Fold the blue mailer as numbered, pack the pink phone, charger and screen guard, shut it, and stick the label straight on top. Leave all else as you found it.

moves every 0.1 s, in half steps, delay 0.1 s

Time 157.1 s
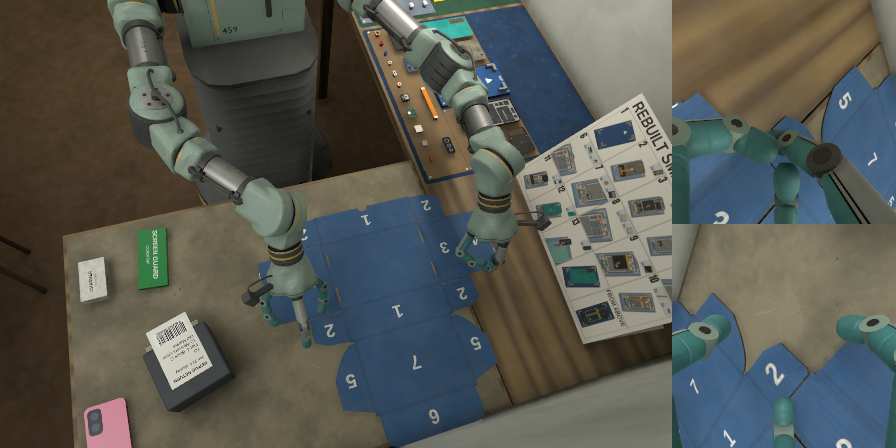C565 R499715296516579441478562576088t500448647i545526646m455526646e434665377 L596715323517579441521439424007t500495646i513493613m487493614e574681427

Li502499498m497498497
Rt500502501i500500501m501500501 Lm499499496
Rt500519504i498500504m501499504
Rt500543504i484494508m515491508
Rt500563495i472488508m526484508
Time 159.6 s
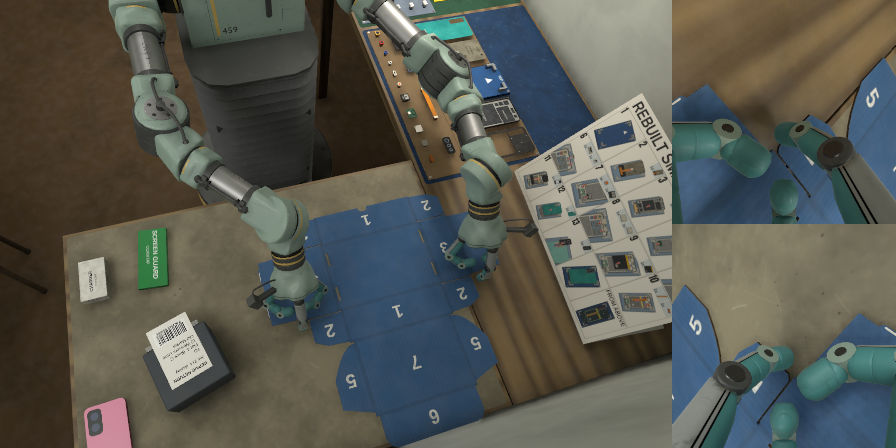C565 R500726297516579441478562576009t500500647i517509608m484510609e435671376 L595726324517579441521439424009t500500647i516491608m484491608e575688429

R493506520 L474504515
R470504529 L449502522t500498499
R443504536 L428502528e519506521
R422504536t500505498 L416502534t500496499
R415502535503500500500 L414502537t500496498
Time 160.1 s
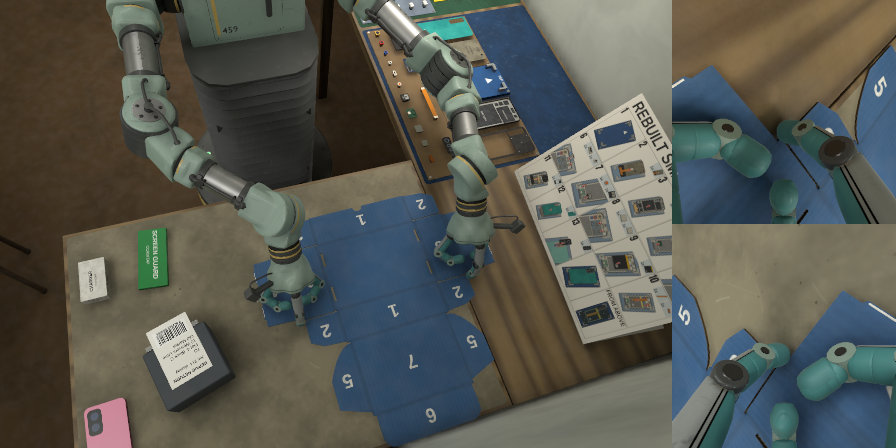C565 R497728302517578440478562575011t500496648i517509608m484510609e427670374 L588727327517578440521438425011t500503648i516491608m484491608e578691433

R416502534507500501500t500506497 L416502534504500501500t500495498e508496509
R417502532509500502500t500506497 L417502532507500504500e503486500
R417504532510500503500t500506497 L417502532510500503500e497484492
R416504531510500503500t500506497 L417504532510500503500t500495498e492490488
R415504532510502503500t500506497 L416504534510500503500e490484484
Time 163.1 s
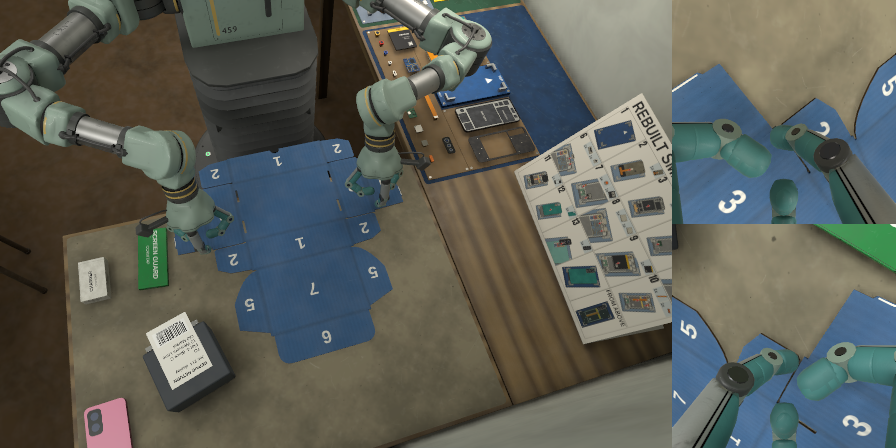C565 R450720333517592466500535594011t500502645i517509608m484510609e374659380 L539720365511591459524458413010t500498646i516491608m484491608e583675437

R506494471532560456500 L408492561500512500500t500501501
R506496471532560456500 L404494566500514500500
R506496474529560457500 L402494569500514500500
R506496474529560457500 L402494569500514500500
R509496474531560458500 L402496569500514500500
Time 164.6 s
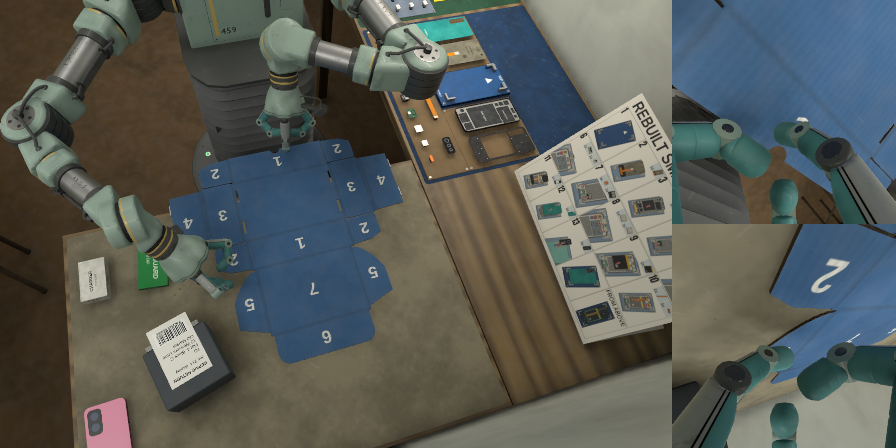C565 R462723317563575479578438513009t500500647i517509608m484510609e375684379 L488722399501590457502457410009t500500647i516491608m484491608e556669414

L499518502
L502518501
L502518501
L503518500e506508502
L502514501e504506501
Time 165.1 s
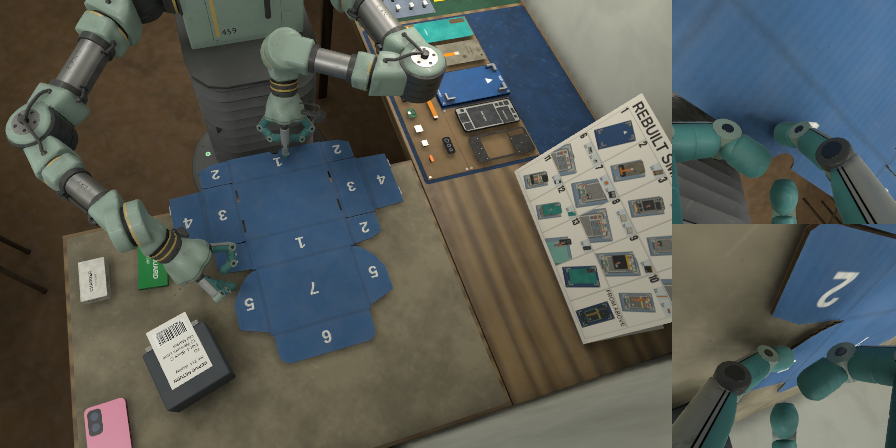C565 R463726317563574478577437509009t500500647i517509608m484510609e375686379 L488727399501591457502457410009t500500647i516491608m484491608e556672414

L502508501e506502502
R506498502 Le507506501
R518498500
R531496495
R538496493
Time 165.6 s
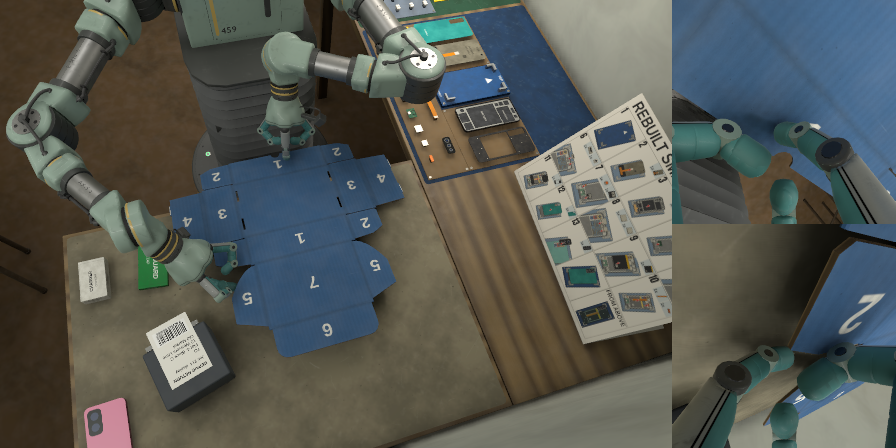C565 R464726317563574478577437509009t500500647i517509608m484510609e376685379 L488729399501591458502457410009t500500647i516491608m484491608e556672414

R535496493 L502490501
R524496497 L498472499e499470502
L496456489494496500500
L492450469486490498500
L489458454476484498500e469446490
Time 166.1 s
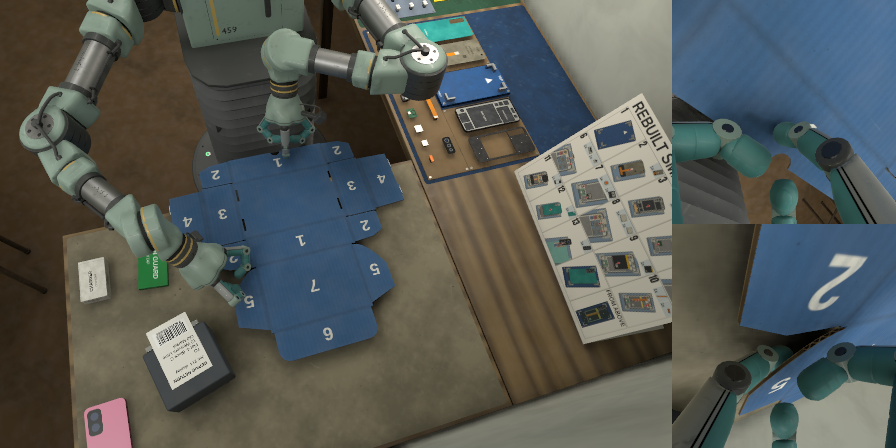C565 R470726315563574478577437510009t500500647i517509608m484510609e382685377 L488726398502590457502457410009t500500647i516491608m484491608e555668413

L487466441471480497500e458434488
L488476434469478497500e449428488
L490488426469478497500e441436489
Rt500501500 L494504424470478495500e438454486
L499522428475482495500e441472486
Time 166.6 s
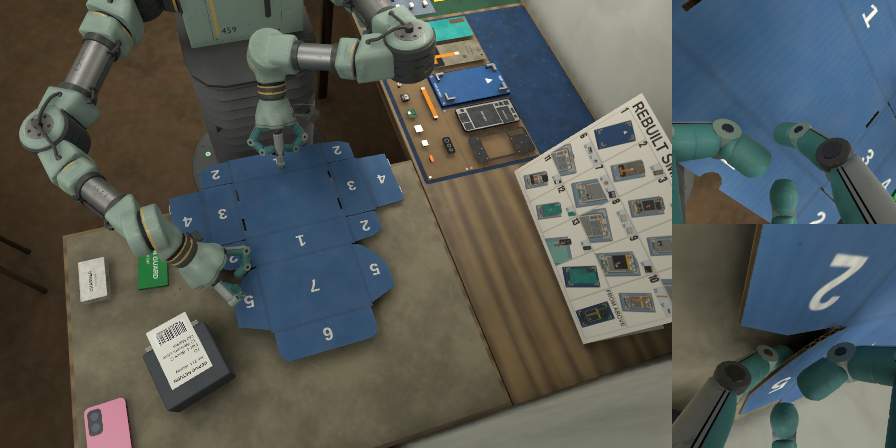C565 R470726315563574478577437510009t500500647i517509608m484510609e382685377 L485719383512578439515437423009t500500647i516491608m484491608e543652410

L501534440483486496500e448484487
L503536463488492498500e461492490
L503534481e472502492
L503534497497498500500e485512493
L502528501
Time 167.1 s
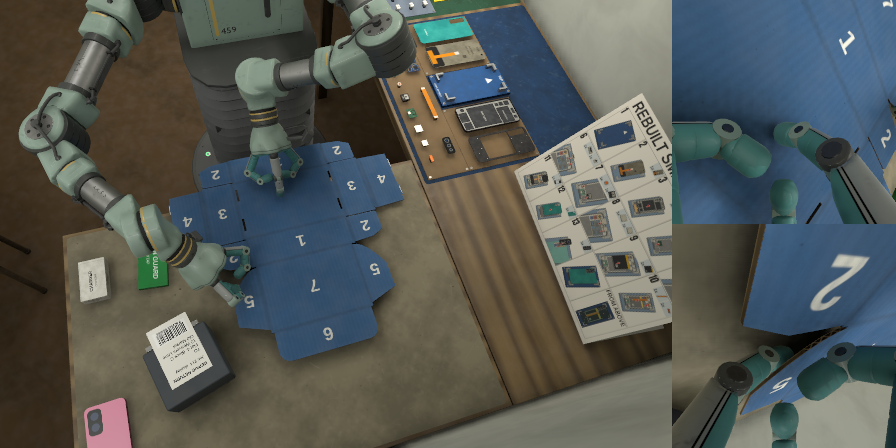C565 R470726315563574478577437509009t500500647i517509608m484510609e382685377 L485726372520570432519429432009t500500647i516491608m484491608e534649408

Rt500501499
R502498501 L503520500
Rt500502498
Lt500496498
Rt500503498 Lt500495498
R499496492
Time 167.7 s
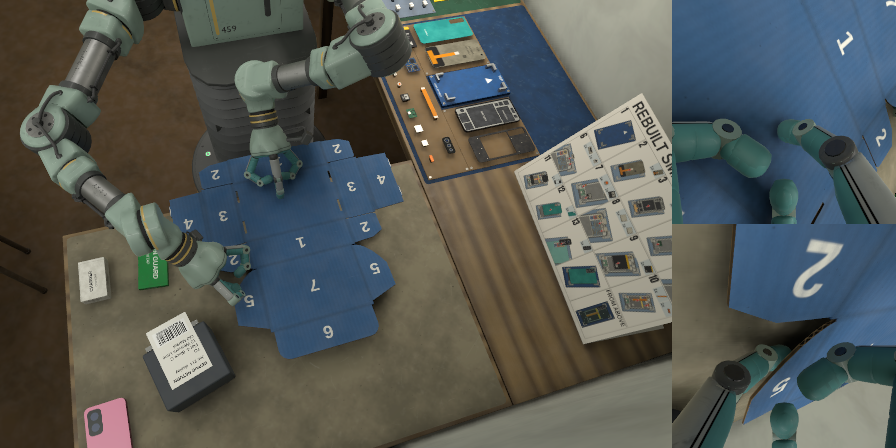C565 R470726315563574478577437510010t500499647i517509608m484510609e382685377 L485727373520569431520428434011t500503648i516491608m484491608e532649408

R495490466 Lt500494498
R491476445500498500500
R498454438501496498500 Lt500493498
R503434447504494498500 Lt500493497
R505418470508488499500 Lt500492497
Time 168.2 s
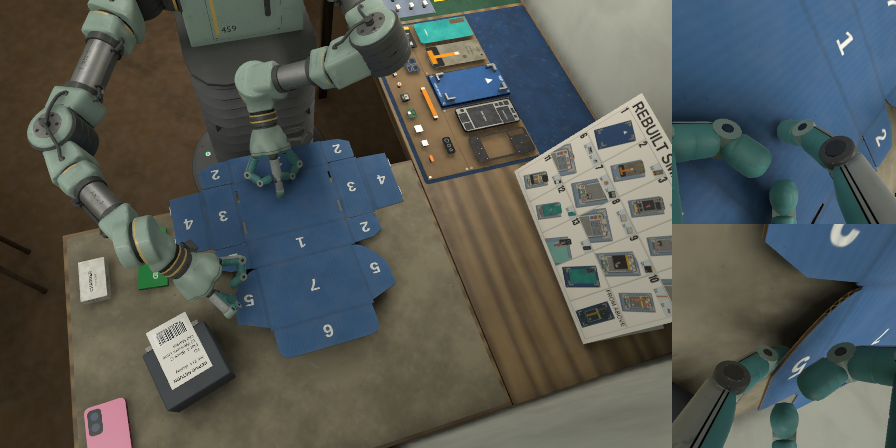C565 R469723308564574479577437510009t500500647i517509608m484510609e388683375 L485727372520569431520428434011t500502648i516491608m484491608e532649408

R498406496513482498500t500503499
R495398522515476497500
R488398542520470496500 Lt500492496
R484406562522468495500
R480420575521468494500t500504498
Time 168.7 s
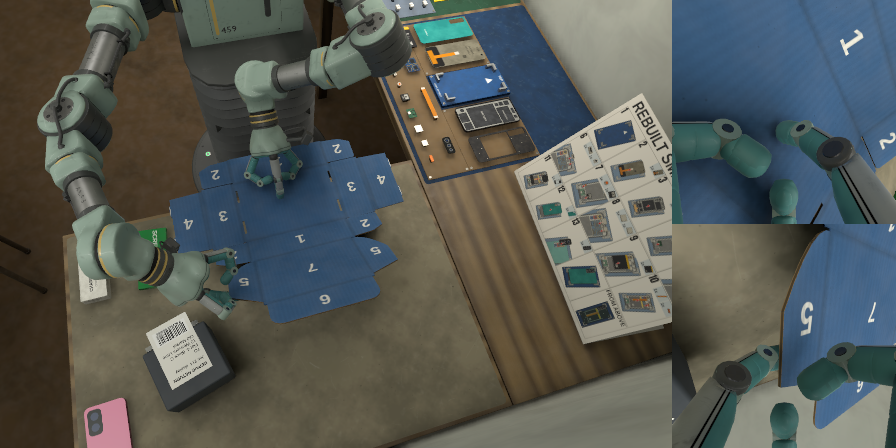C565 R468703307567574496574434515010t500499647i517509608m484510609e399669373 L485727372520569431520428434010t500502648i516491608m484491608e532649408

R481440584514472493500 Lt500491496
R481464584505478494500
R485490579490486494500 Lt500491496
R487508573480494493500
R492512559478498492500 Lt500491495
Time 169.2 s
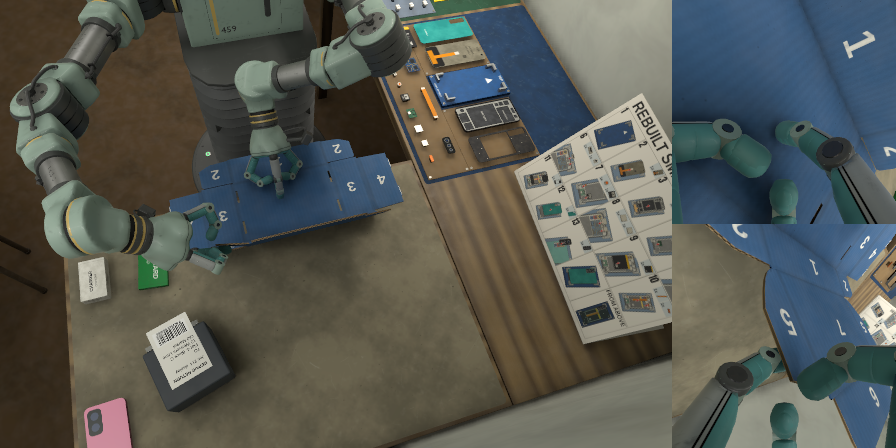C565 R464691325569571514567430524011t500502646i517509608m484510609e388665375 L485727372520569430520428434010t500501648i516491608m484491608e532649408

R494506537
R500502516t500499500 Lt500490495
Rt500498501
Rt500497501 Lt500490495
Rt500497502
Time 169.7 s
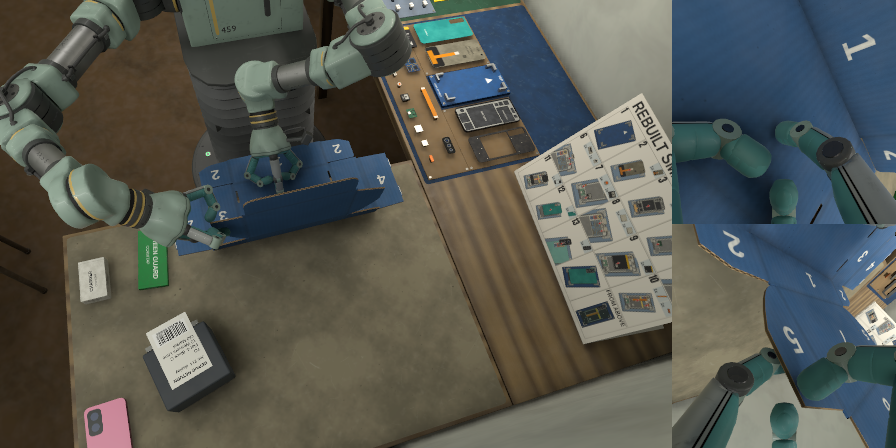C565 R463692332572569508564430531011t500503645i517509608m484510609e376670378 L485727372520569430520428434009t500501647i516491608m484491608e533649408

R502506510494496498500 Lt500490494
R502518523481492492500t500498501
R502530538470488485500
R501536545463484482500
R505540546462482480500t500499501 Lt500489494
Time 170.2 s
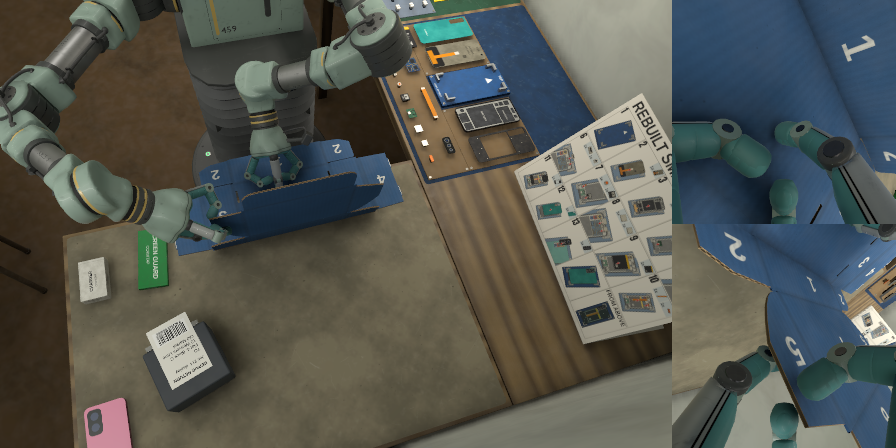C565 R463695335574567504560431540009t500500647i517509608m484510609e371674380 L485727372520569430520428434009t500501647i516491608m484491608e533649408

R510546543462482480500
R516554540463482482500
R520558535463482484500
R519558530462484489500
R519554527462488492500
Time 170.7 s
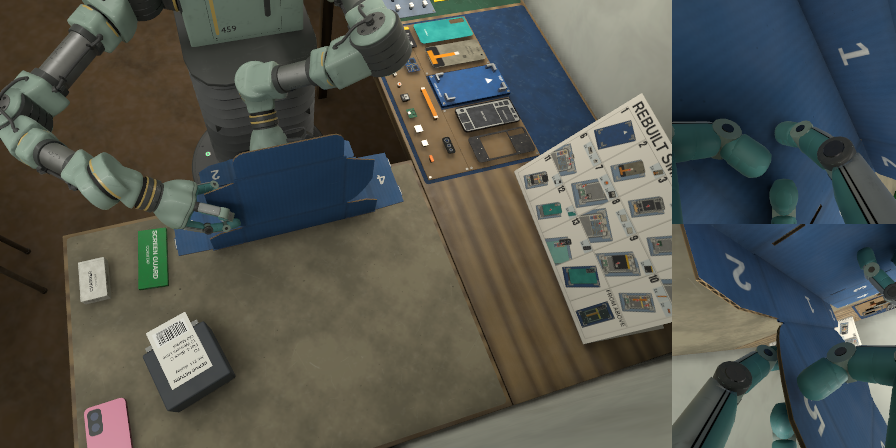C565 R466707345583555496542441569010t500499647i517509608m484510609e361690387 L485727372520569430520428434009t500501647i516491608m484491608e533649408

R512548526464492493500t500501499
R505542528467496493500 Lt500488494
R499532526474498494500
R499518517485500495500
R501510508494500498500
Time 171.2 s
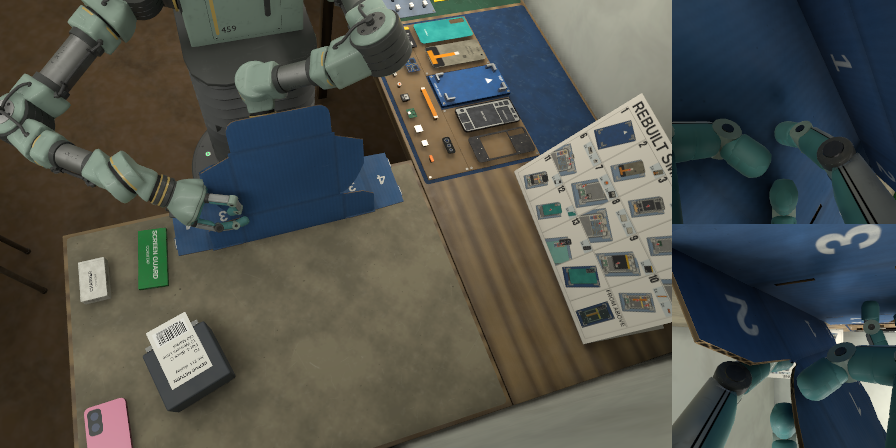C565 R467715350587548488536457583010t500501646i517509608m484510609e356696392 L485727372520569430520428434009t500501647i516491608m484491608e533649408

hold
R497496492507500504500t500499501
R485476474523500510500
R473454458539504513500t500498501
R462430452551510512500 Lt500488493
